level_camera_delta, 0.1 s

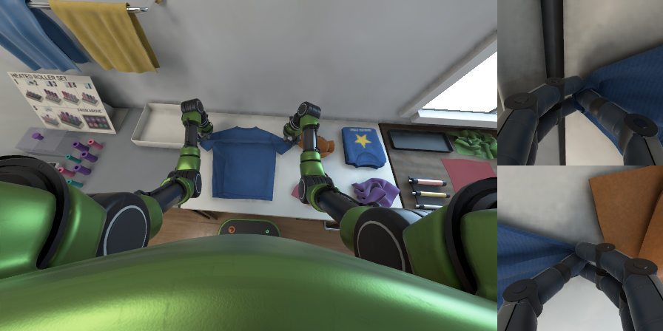R 245 796 496, 24 97 -1, 97 -24 5, 0, tips 0 -4 146, 12 5 147, -12 5 148. L -272 796 518, -40 91 2, 91 40 -13, 0, tips 0 5 146, 12 -6 148, -12 -7 148. Base. Head 3 66. Camera 1600, 0 91 41, 100 0 0

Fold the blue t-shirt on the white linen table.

R500502499500500500500t500525484i500481490m500477487 L499502499500500500500t500473484i500523487m500523488 B500500500
